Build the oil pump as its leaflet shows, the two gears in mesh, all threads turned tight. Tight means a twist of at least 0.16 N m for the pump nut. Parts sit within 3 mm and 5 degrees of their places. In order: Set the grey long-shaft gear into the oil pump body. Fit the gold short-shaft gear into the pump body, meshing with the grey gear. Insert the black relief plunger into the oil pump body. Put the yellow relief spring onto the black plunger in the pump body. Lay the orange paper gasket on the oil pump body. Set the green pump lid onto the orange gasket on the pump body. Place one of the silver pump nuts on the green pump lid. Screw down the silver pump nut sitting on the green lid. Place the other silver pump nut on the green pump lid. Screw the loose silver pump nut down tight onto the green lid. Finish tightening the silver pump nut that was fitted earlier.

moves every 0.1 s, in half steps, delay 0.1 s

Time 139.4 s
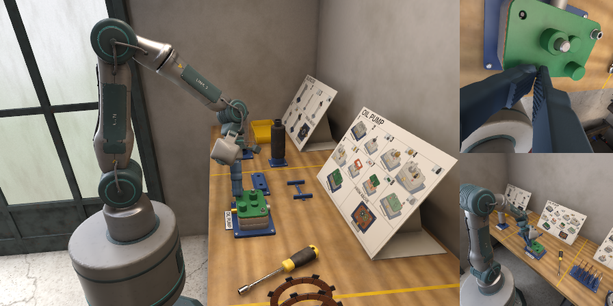C524 R496623441501590456499456410003e424505449

hold
hold
hold
R497500500
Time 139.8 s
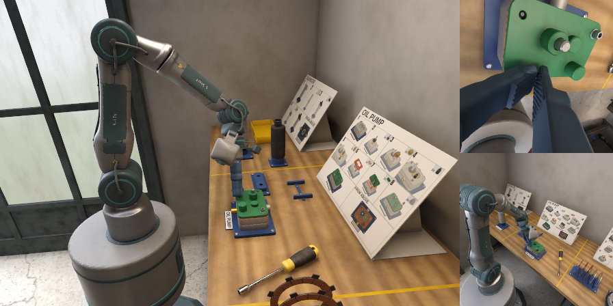C524 R496623441500590456499456410002e425505449

hold
R497500500501500501507
R499500499
hold
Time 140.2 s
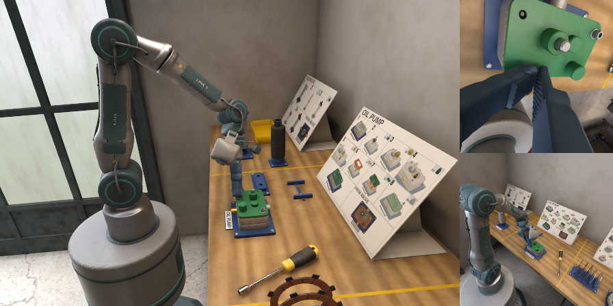C524 R496623441500590457499457410002e425505449

R496500498
R497500500
R499498499
hold
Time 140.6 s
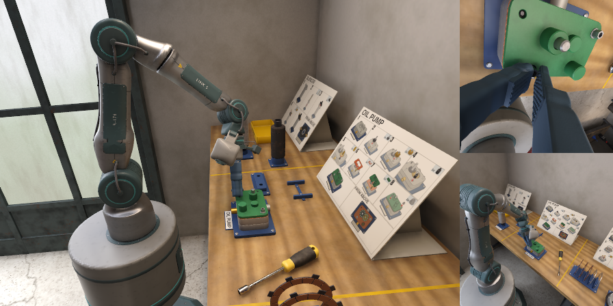C524 R496623441500590457499457410007e425505449

hold
hold
R499496499500500500508
R499494499
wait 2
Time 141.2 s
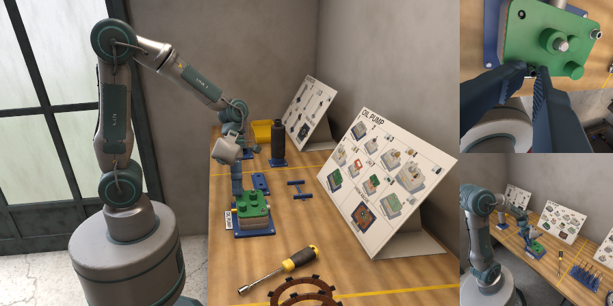C524 R496622440500590457499457410015e424505449

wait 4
R499496499501502499500
R501498499513508499500
R506502497524516499503
R509504497531522498500
R510504499531522495504
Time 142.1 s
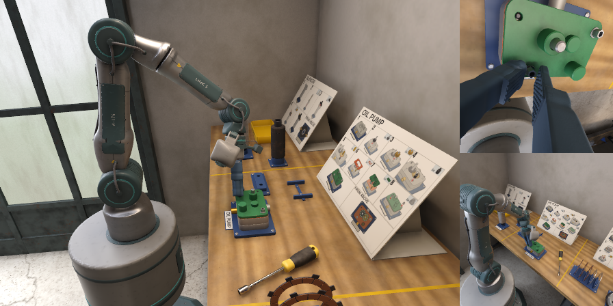C524 R497623440497594467492467406015e424505447

R510504499531522495500
R509504497531522492500
R510504496531522492500
R507502496529520492500
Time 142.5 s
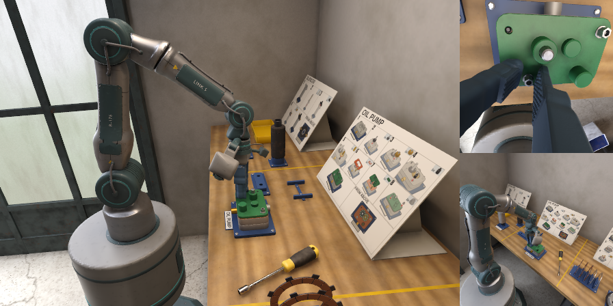C524 R499624440497599486478486403019e424505445

R507502502517514495500
R503500511
R488498517
R473498518
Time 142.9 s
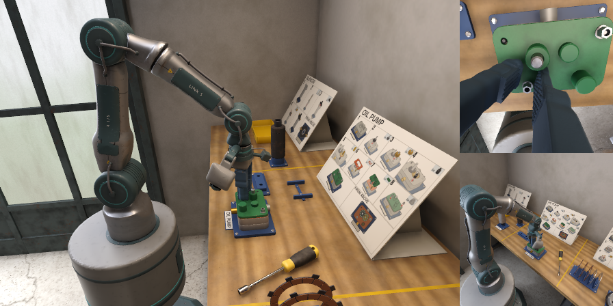C524 R500625440500600499468499405019e423505444

R461498520
R463498519503500500500
R473498509503500500500
R490498498
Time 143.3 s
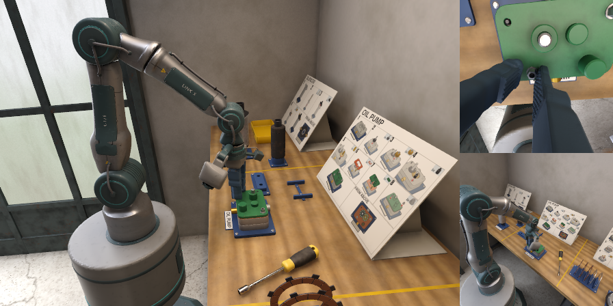C524 R494625442500600500468500405019e417504444

R522496488
R546496482
R541498491
R515500505
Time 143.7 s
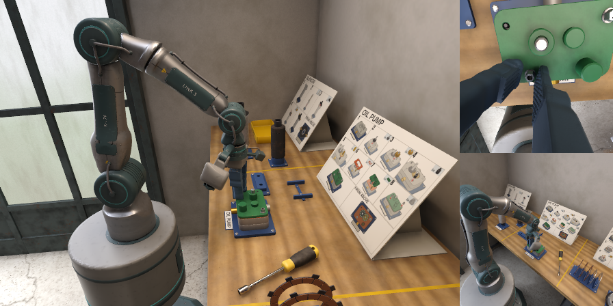C524 R498625440500600500469500405019e421505444

R488498514
R473498518
R461498520
R461498520
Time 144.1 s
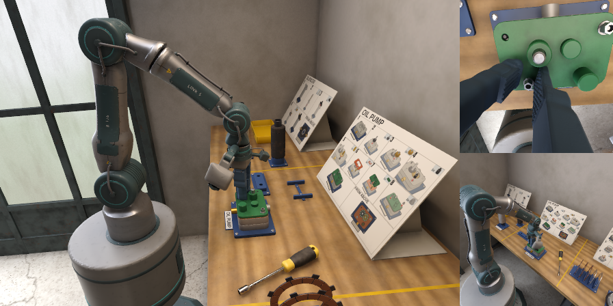C524 R498625441500600500469500405019e420504444

R471498510
R490498498
R520496486
R546496482
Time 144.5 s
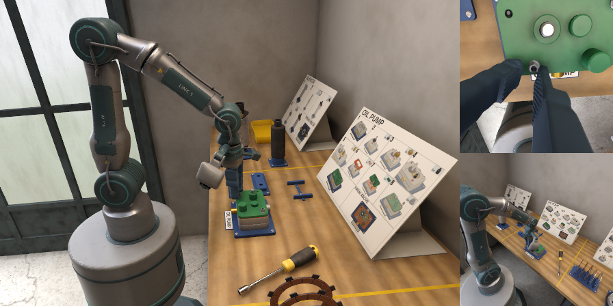C524 R494625442500600500468500405019e418504444

R540498493
R517500506
R487498515
R474498516
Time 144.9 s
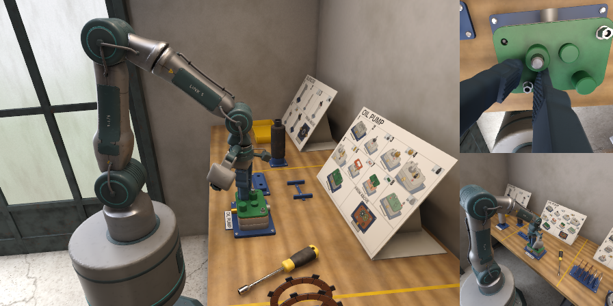C524 R501625440500600500469500405019e423505444

R474498516
hold
hold
hold
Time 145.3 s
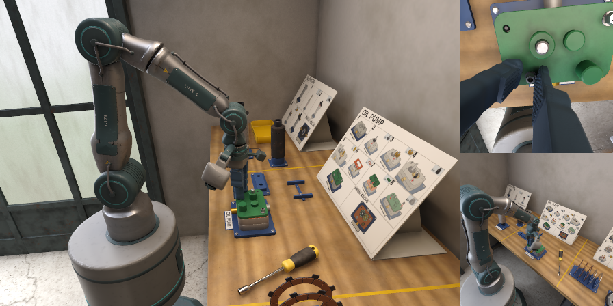C524 R497625441500600499469499405019e420504444

hold
R487498512
R474498516
R471498510
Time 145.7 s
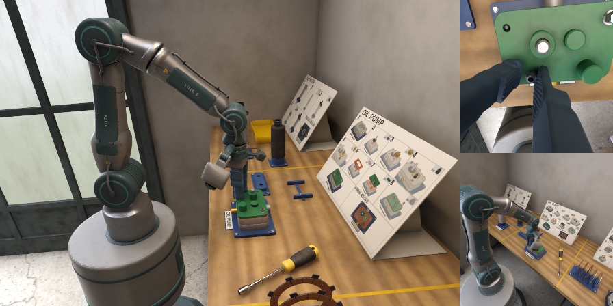C524 R497625441500600499469499405019e420504444

R486498500
R519496488
R546496482
R543498493
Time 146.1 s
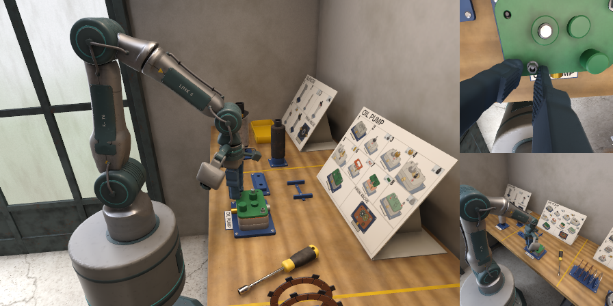C524 R495625441500600500468500405019e418504444

R517500506
R485498514
R470498518
R461498520
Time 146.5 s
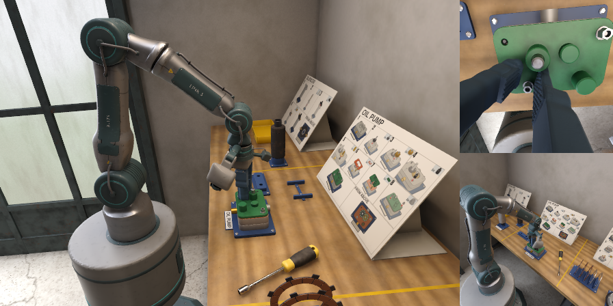C524 R499625440500600500469500405019e421505444

R463498519
R473498509
R489498500
R519496488
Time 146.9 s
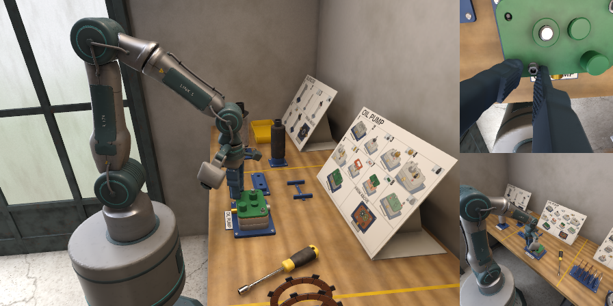C524 R494625442500600499468499405019e417504444

R546496482
R541498491
R517500506
R485498514
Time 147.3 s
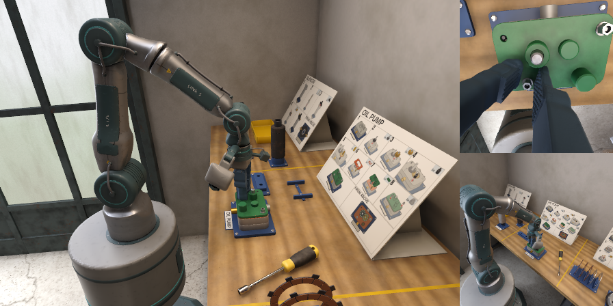C524 R501625440499600500469500405019e423505443

R471498519
R461498520
R463498519
R471498510
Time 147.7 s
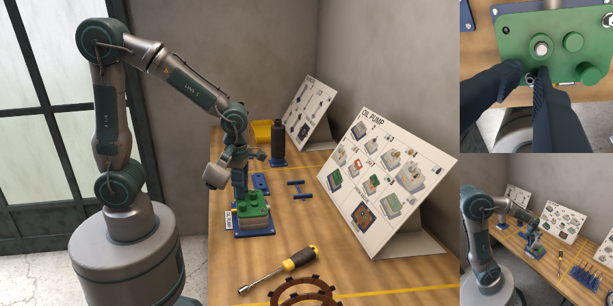C524 R496625441500600499469499405019e418504444

R489498500
R519496488
R546496482
R541498491
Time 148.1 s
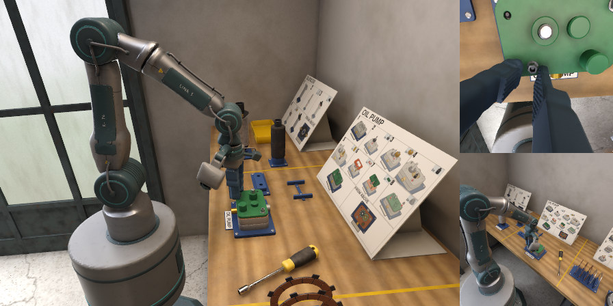C524 R496625441500600500469500405019e421505444

R517500506
R487498515
R470498518
R460498521
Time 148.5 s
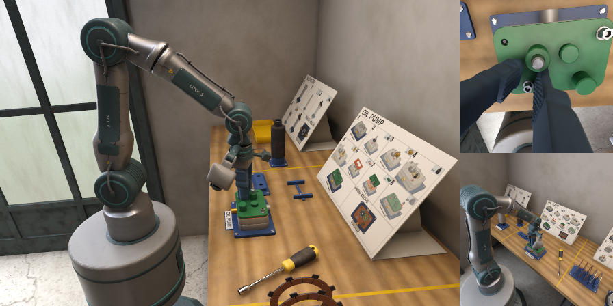C524 R499625440500600500469500405019e421505444

R461498520
R473498509
R484498501
R492496497
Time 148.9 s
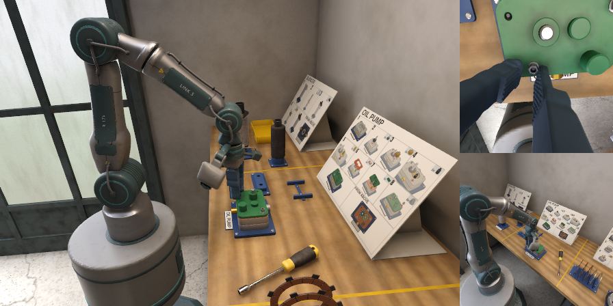C524 R494625442500600499468500405019e417504444

hold
hold
hold
R527500491
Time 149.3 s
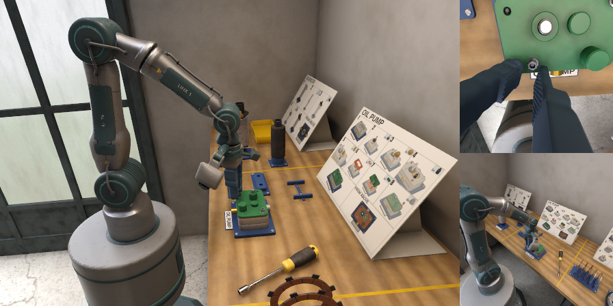C524 R493625442500600500468500405019e416504444

R550498483
R547500491
R517498506
R487498515
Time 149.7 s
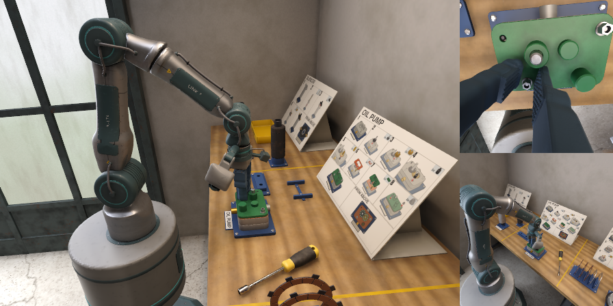C524 R501625440499600500468500405019e424505443

R470498518
R460498521
R461498520
R473498509
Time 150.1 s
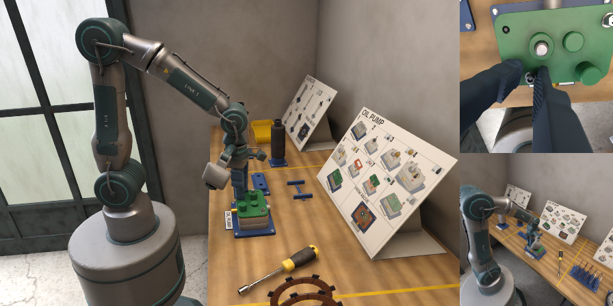C524 R496625442500600499469499405019e418504444

R489498500
R517498489
R544498483
R541498491
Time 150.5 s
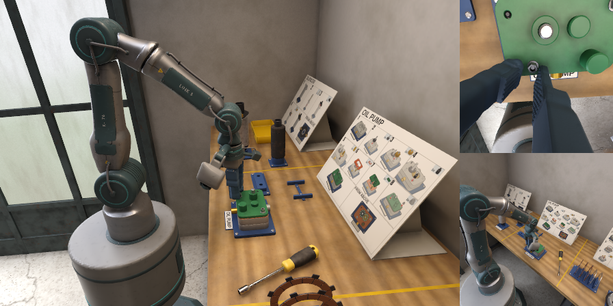C524 R496625441500600500469500405019e421505444

R518498505
R488498514
R473498518
R461498520
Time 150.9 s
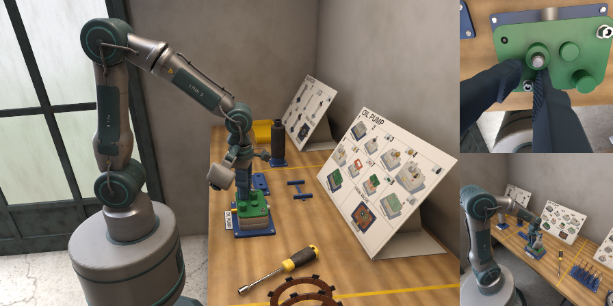C524 R500625440500600500469500405019e423505444

R460498521
R469498510
R484498501
R517498489
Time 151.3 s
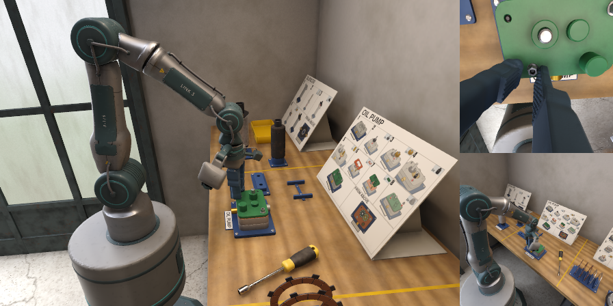C524 R494625442500600499468500405019e417504444

R546498482
R541500491
R517498506
R487498515
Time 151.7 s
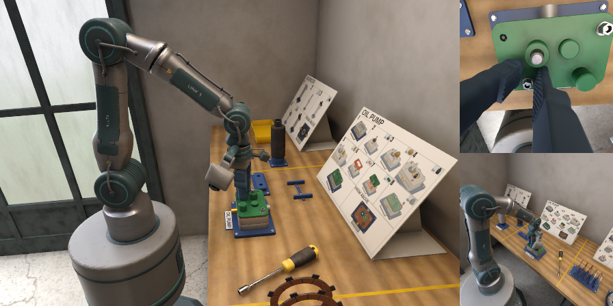C524 R500625440500600500468500405019e423505443

R471498519
R460498521
R458498520
R467498512
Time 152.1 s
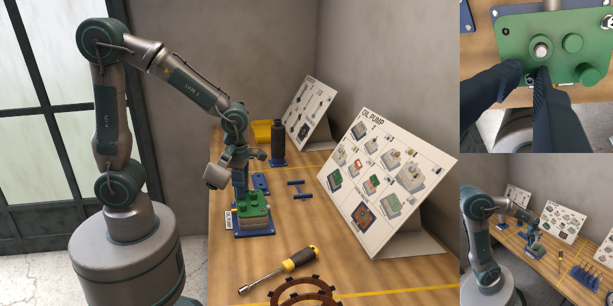C524 R497625441501600499469499405019e418504444

R477498502
hold
hold
hold
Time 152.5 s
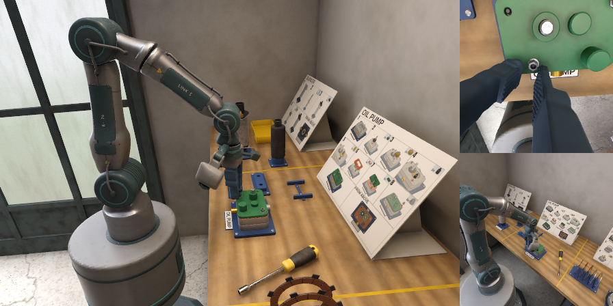C524 R493625442500600500468500405019e416504444

R500496497490494504500
R503496497479490506500
R506496497471486508500
R506496497469486508497
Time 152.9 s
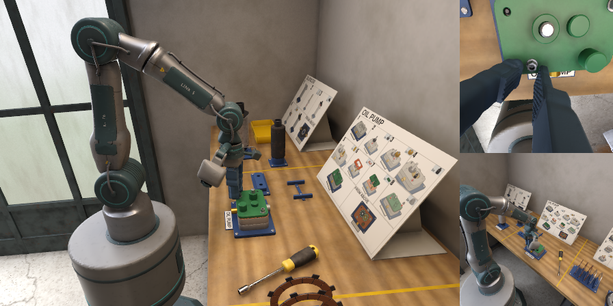C524 R494625441498600493472493404019e418504444

R506494497470486506500
R506496497472488505496
R506496497472488505500
R506496497472488505500
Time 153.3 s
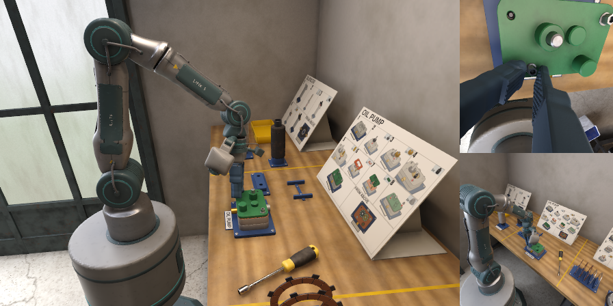C524 R495624441495596472482472406015e423505447

R504498499
R500504500493496501495
R499506499
R497508500500500500500
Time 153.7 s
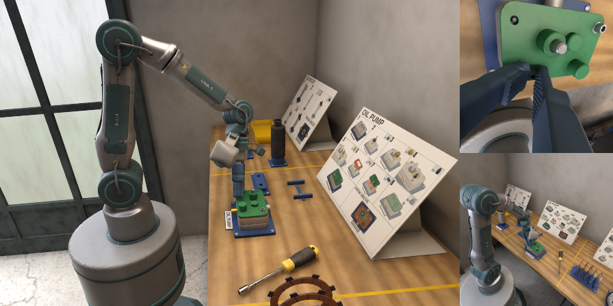C524 R496624441495591459488459410009e428506449

R497510500
R499512501
R499514501
R499518501501500499495
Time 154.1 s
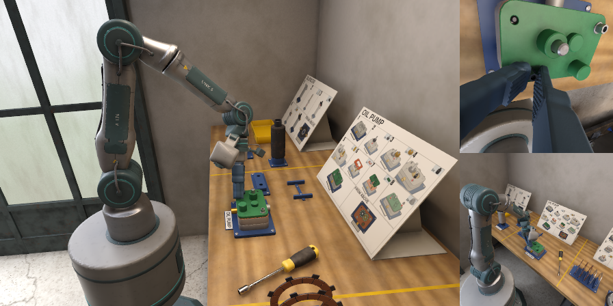C524 R497625440495591459488459410009e429506449

R499520501501500499495
R499522501501502501495
R496522501501512501500
R496524501503522500500
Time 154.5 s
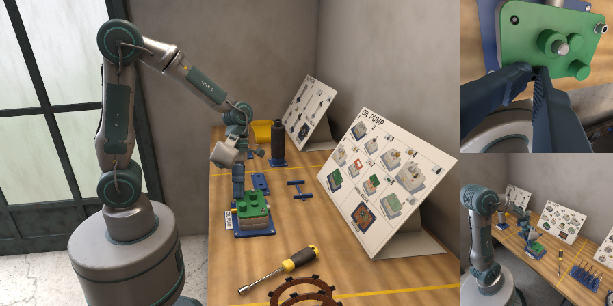C524 R497625440495591459488458410009e429506450

R496524501506528500500
R494524503504530499500
R494524503503532500500
R494524503503532500500
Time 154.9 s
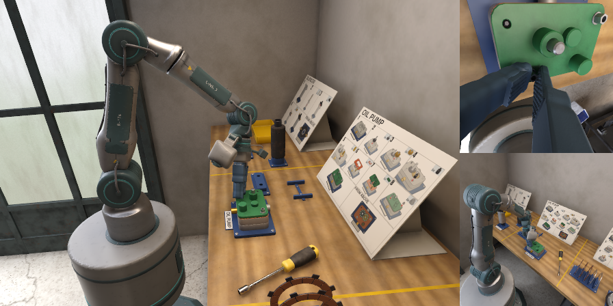C524 R496625441488591460472458414008e433507450

R494524503504532499500
R494524503504530499500
R494524503503532500500
R494524503503530500500
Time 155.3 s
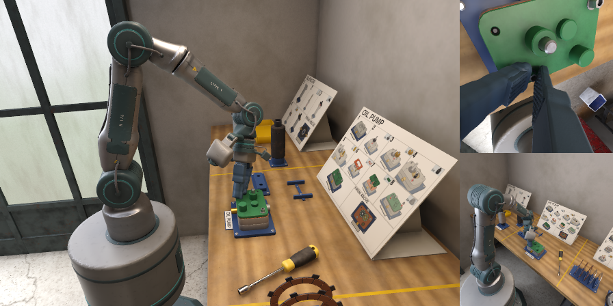C524 R496625441480591464456459420008e436508450

R494524503501520499500
hold
hold
R496516501501502501510
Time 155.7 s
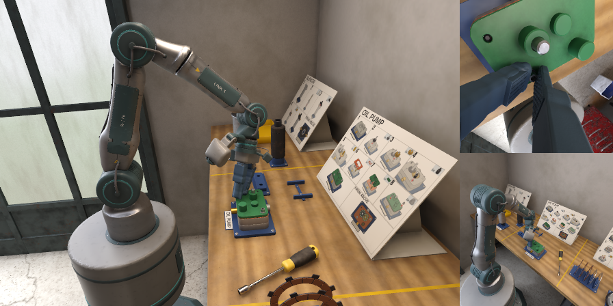C524 R496625441477591466447459426009e437508450

R496510501501502501506
R496502501
R496496501
R497494503
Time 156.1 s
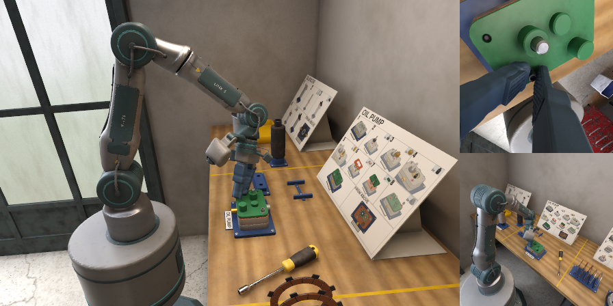C524 R496624441476591466447459426013e436508449

R496492501
hold
hold
hold
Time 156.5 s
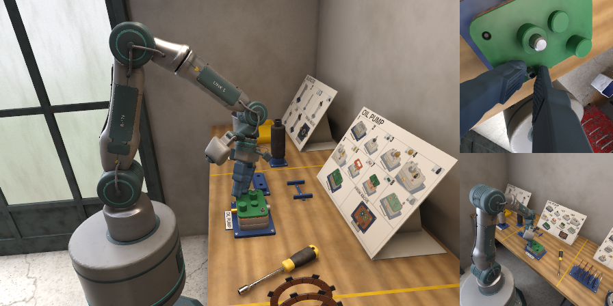C524 R495623441476591466447459426015e435508449

hold
R497480497501502499500
R499462490501504499500
R504446472500512500500
R514446454500520500500
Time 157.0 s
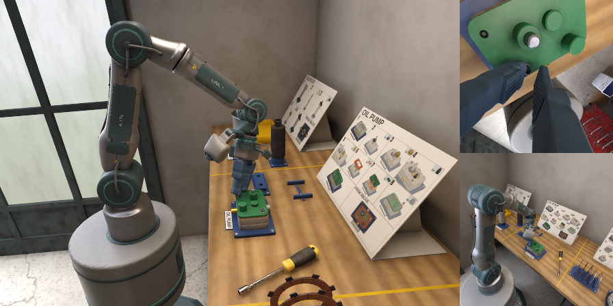C524 R495619440476592468445460427015e432507448

R537466440500528500500
R551492438500532500500
R558520445499528501500
R554532458499522501500
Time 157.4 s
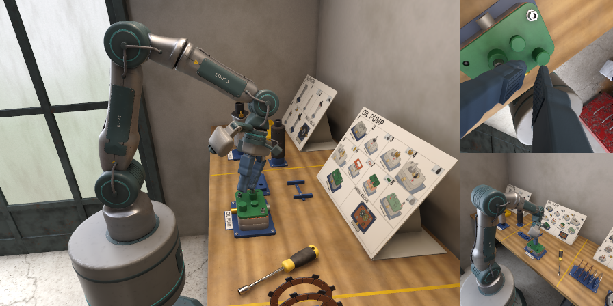C524 R502613430471592473434460437015e437508445

R539534474
R526528487499504499500
R511514495
hold
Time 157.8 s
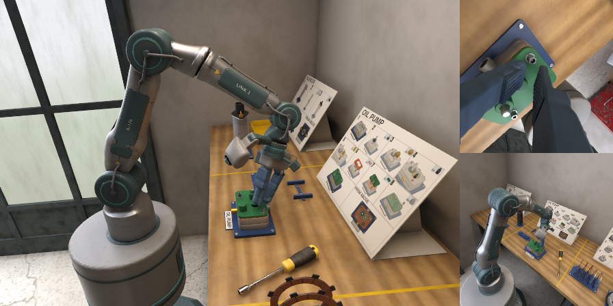C524 R511620423467591475428459444015e450513442

hold
hold
hold
R499500490500496500500
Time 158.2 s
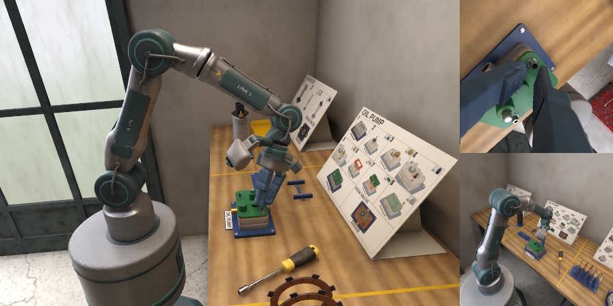C524 R511620423468591475428459444015e450513443

R499504482500494500500
R498508483
R499510493
R497510500
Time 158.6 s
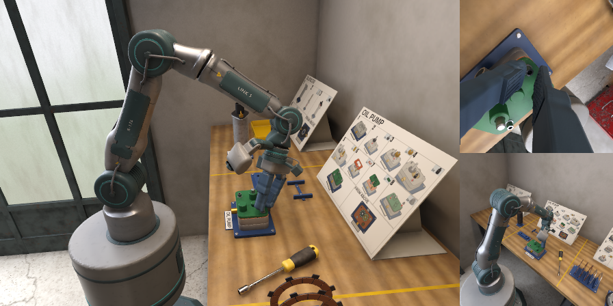C524 R511622420468591474429459442015e451513442

R499508501
R499506501
R499506501499500499495
R499506501
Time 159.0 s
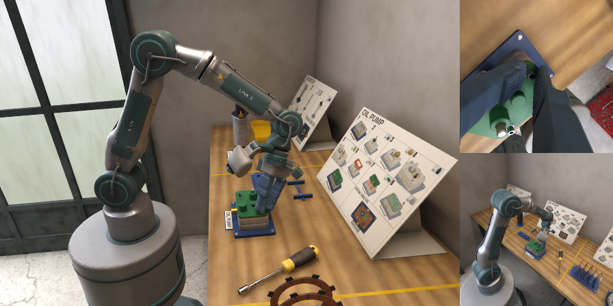C524 R511624420468591474429459442015e452514442

R499508501
R497510500
R499512501
R499514501
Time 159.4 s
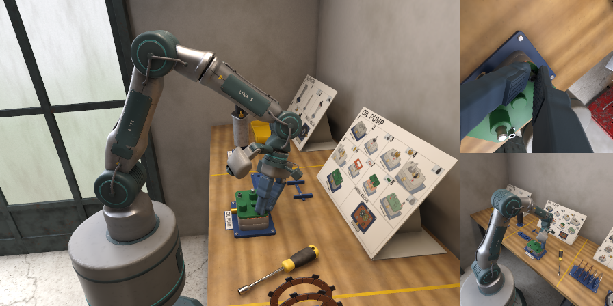C524 R511625420469591474429459443010e452514442

R499518501500500500495
R499520501500500500495
R499522501501502499495
R497522503501510499500
